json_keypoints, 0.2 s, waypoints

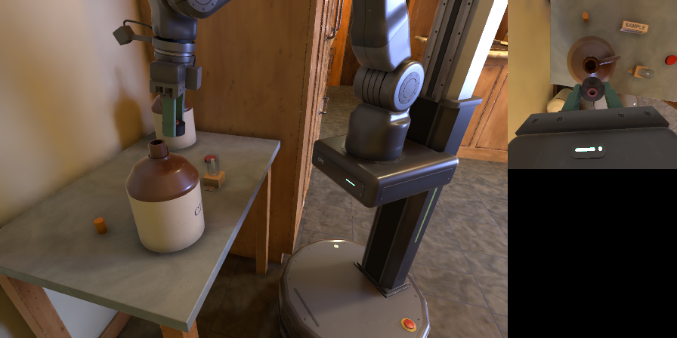R 576 -13 269, 14 -7 -99, -43 -90 0, 42. Camera 631 510 460, -34 -80 -50, -92 39 0
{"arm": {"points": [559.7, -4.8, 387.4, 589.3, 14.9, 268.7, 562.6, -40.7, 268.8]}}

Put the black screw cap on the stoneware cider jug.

{"arm": {"points": [563.9, -6.8, 385.8, 590.8, 7.4, 267.1, 569.4, -37.3, 267.2]}}
